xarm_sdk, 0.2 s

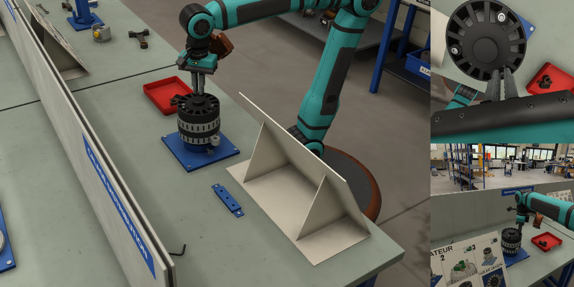R 474 32 187, 0 0 -100, 82 -57 0, 9. Base. Camera 765 1186 894, -23 -76 -61, -96 29 -1
arm.set_servo_cartesian([473.5, 32.0, 186.8, 179.9, 0.0, 55.5])
arm.set_gripper_position(67)
base.move(0.0, 0.0, 0.0)

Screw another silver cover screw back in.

arm.set_servo_cartesian([473.7, 32.5, 186.8, 180.3, 0.3, 23.0])
arm.set_gripper_position(3)
base.move(0.0, -0.1, 0.0)
